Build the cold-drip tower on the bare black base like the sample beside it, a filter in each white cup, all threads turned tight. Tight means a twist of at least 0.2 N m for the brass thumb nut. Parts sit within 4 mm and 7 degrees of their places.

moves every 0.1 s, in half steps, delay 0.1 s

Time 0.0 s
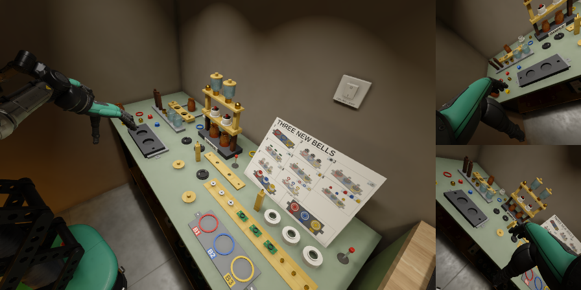C539 R419598385500600500562500579096t515488623i521606624m504606625r487607622l472604602e421542282 L350607449500600500438500422096t515512623i521394624m504394625r487393622l472396602e257589450

hold
R503498499
R515492499501502498500
R535484498504504495500
R556476493505506491500
R576472486506510489500
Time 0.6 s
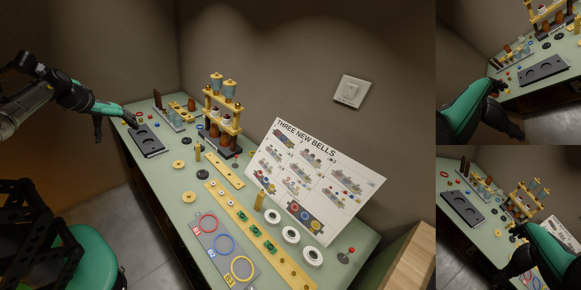C539 R422596385502600501563498578096t515488623i521606624m504606625r487607622l472604602e421544280 L350607449500600500438500422096t515512623i521394624m504394625r487393622l472396602e257589450

R590472477506512489500
R596478466505514491500
R597488458502514494500
R592502454501514498500e487602499
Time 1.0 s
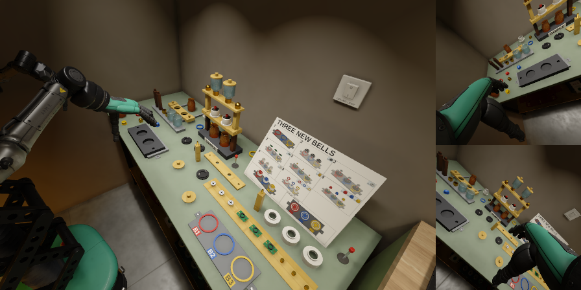C539 R441590381509599506568490572096t515488623i521606624m504606625r487607622l472604602e420561276 L350607449500600500438500422096t515512623i521394624m504394625r487393622l472396602e257589450

R582516454497512501500e486600510
R568528457496510505500e485596522
R552538464495506509500e485588528
R538540474494502511500e486574531
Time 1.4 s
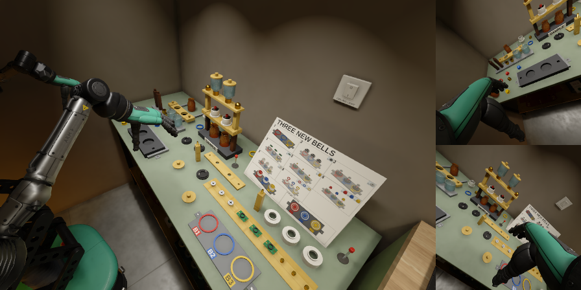C539 R458593371508600504574491566096t515488623i521606624m504606625r487607622l472604602e417582277 L350607449500600500438500422096t515512623i521394624m504394625r487393622l472396602e257589450

R523538483494500511500e488558532
R512530490495500507500e490542526
R506518496497500503500e494526517
R501508498499500502500
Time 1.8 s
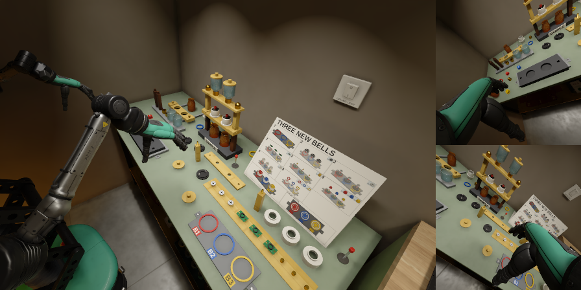C539 R464601368501600501575499566096t515488623i521606624m504606625r487607622l472604602e414595284 L350607449500600500438500422096t515512623i521394624m504394625r487393622l472396602e257589450

R500500500
hold
hold
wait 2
Li501500500r500516501l500505502
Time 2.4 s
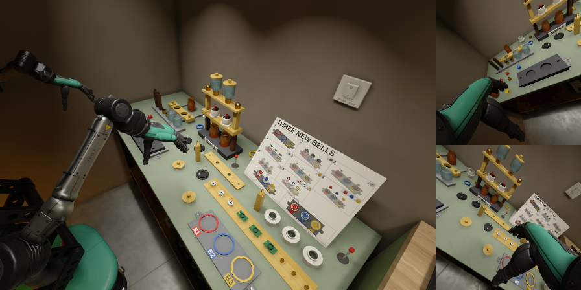C539 R464602367500600500575500566096t515488623i521606624m504606625r487607622l472604602e414597285 L350607449500600500438500422096t515512623i521394624m504394625r487393622l472396602e257589450

Li502500500m501500500r500544493l502529507
Lm502500500r502563465l506558492
Li502500500r503549448l507559464
Lr502521456l505534455
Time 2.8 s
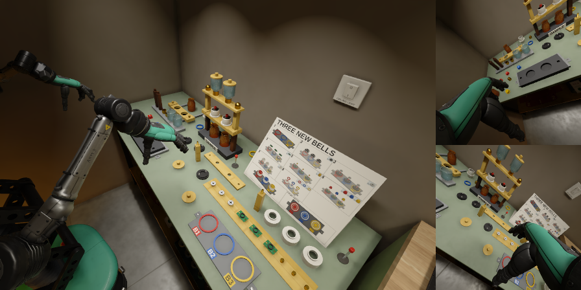C539 R464602367500600500575500566096t515488623i521606624m504606625r487607622l472604602e414597285 L350607449500600500438500422096t515512623i523394624m505394625r488450602l475441604e257589450

Lr501504480l501508465
Ll500500488
Lr500500498l501500498
Lr500499495l501500498
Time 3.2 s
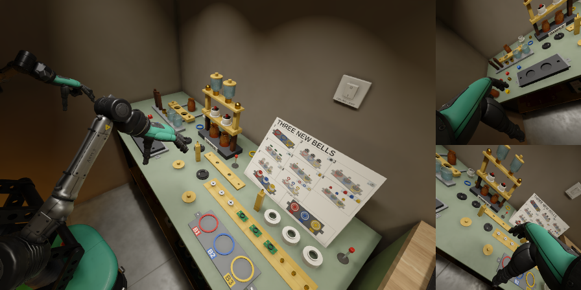C539 R464602367500600500575500566096t515488623i521606624m504606625r487607622l472604602e414597285 L350607449500600500438500422096t515512623i524395624m506394625r490461571l479461562e257589450

Ri501500500m501500500r500484501l500495502 Lr500499496l500499497
Ri502500500r500456492l502471507 Lr500500498
Rm502500500r502438465l506442491 Lr500500499l500500499
Ri502500500r503451448l507441464
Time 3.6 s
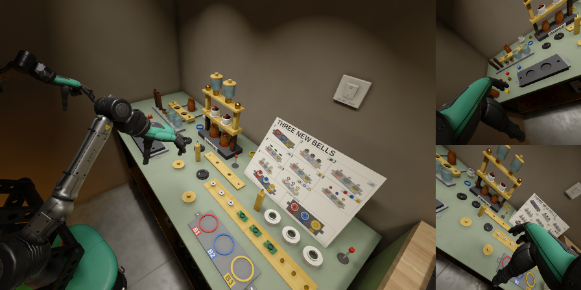C539 R464602367500600500575500566096t515488623i522605624m505606625r487576619l473586608e414597285 L350607449500600500438500422096t515512623i524395624m506394625r490460566l479461560e257589450

Rr503477457l505466455
Rr501496479l501492467
Rl500501486
Rr500501495l500500494 Lt500498500i500504501m500502500
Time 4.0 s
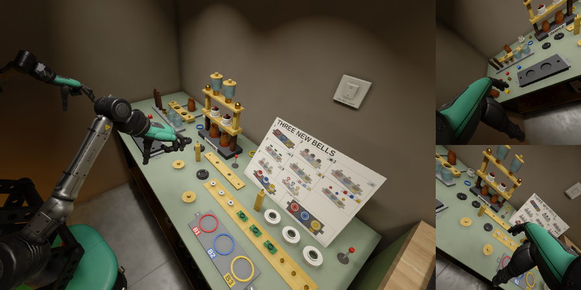C539 R464602367500600500575500566096t515488623i524605624m506606625r490540570l478539564e414597285 L350607449500600500438500422096t515512623i524395624m506394625r490460566l479461560e257589450

L500504517t500493501i500510501m500507500
Rr500500498 L500510540t500489501i500514501m500512500
Rr500500499 L501516571t500485501i500512500m500512500
L505522594t500488500i500511500m500512500
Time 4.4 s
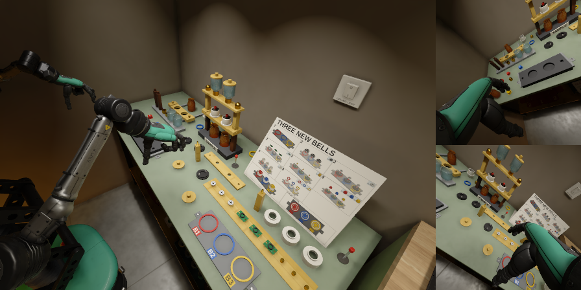C539 R464602367500600500575500566096t515488623i524605624m506606625r490540566l478539560e414597285 L350608455500600500438499422084t515504624i524407626m506403625r490460566l479461560e256589450

L505526605t500488500i500504500m500512500
L503528606t500494500i500504500m500505500
L494534605t500495500i500504500m500505500
L485540601t500493500
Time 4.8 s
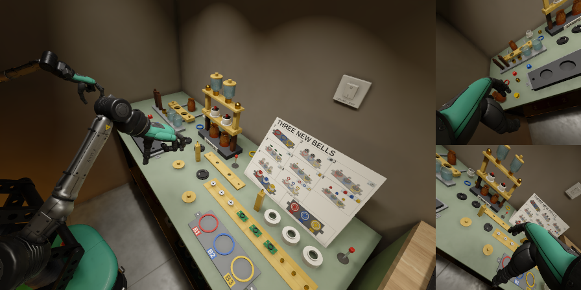C539 R464602367500600500575500566096t515488623i524605624m506606625r490540566l478539559e414597285 L351614477499600499438499422061t515491624i524414626m506414625r490460566l479461560e254588450

L479546599503498499500t500499500i500501500m500501500
L481546600i500501500m500501500
L488546600
L493544602
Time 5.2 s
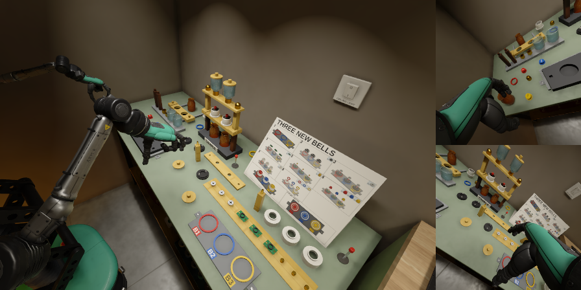C539 R464602367500600500575500566096t515488623i524605624m506606625r490540566l478539559e414597285 L348624498500600499438499421057t515489624i524417626m506416625r490460566l479461560e253589449

L500544603
L507542601
L509546593
L509548585
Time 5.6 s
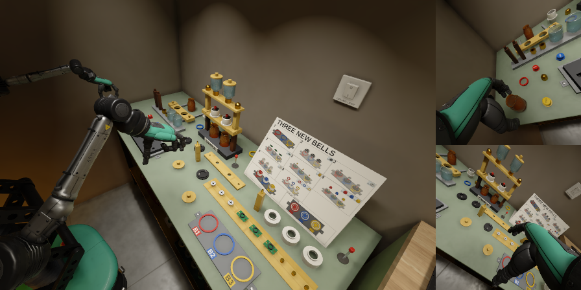C539 R464602367500600500575500566096t515488623i524605624m506606625r490540566l478539559e414597285 L348633520500600499438499422057t515489624i524418626m506417625r490460566l479461560e263590451

L507546560
L504540534
L503526514
hold
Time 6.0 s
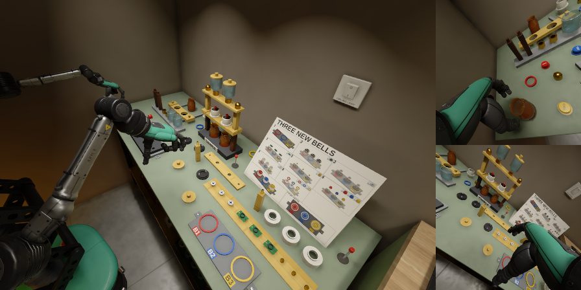C539 R464602367500600500575500566096t515488623i524605624m506606625r490540566l478539559e414597285 L350642531500600499438499422057t515489624i524418626m506417625r490460566l479461560e275590451

hold
hold
L504512495
L507524492t500497500i500502500m500503500
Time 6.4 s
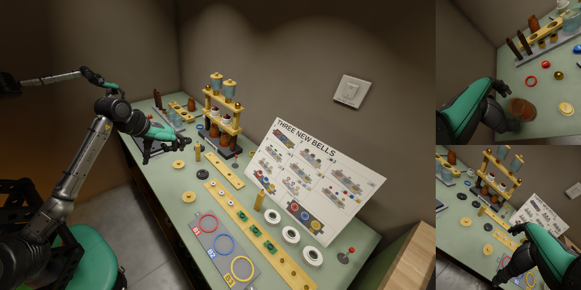C539 R464602367500600500575500566096t515488623i524605624m506606625r490540566l478539559e414597285 L350643531501600500438500421057t515489624i524418626m506417625r490460566l479461560e276591451

L505534493t500495500i500505500m500505500
L501534496
L501524498t500496500i500505500m501505500
Lt500496500i500506500m501505500
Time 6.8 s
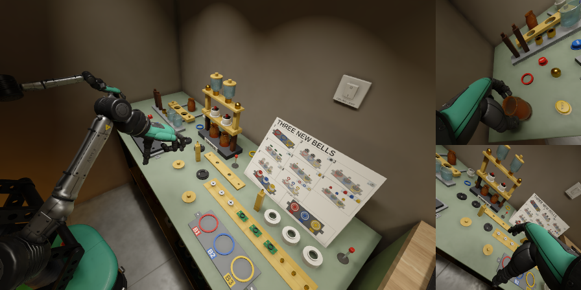C539 R464602367500600500575500566096t515488623i524605624m506606625r490540566l478539559e414597285 L351650530500600499438500421048t515485624i524422626m506421625r490460566l479461560e277593450

Lt500496500m500505500
Lt500496500i500506500m500505500
Lt500496500i500506500m500505500
Lt500496500i500503500m500505500
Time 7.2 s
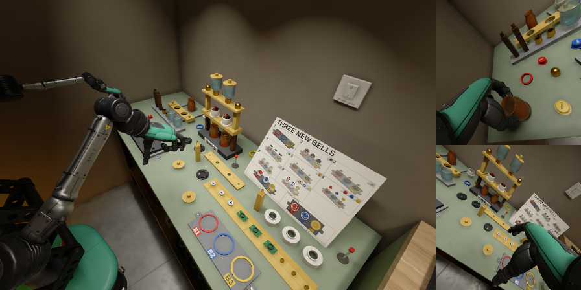C539 R464602367500600500575500566096t515488623i524605624m506606625r490540566l478539559e414597285 L351650530501600500438500421038t515481624i524428626m506427625r490460566l479461560e278593450

Lt500499500m500501500
Lt500495499i499503499m500502499l500500499
Lt500490498i499506498m500503498r500500497l500500497
Lt501487497i499507498m500505498l501500497
Lt501488498r500500497
Lt501488498m500506499r500500497l501499498
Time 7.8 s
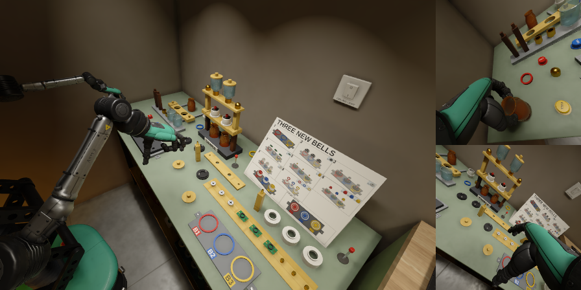C539 R464602367500600500575500566096t515488623i524605624m506606625r490540566l478539559e414597285 L351650530500600500438500421036t515480624i524430625m506429625r490460564l479461557e278593450

L500496500l500500498
L501484498r500500497l500500498e493490506
L507466492r500500497l500500498
L521454474
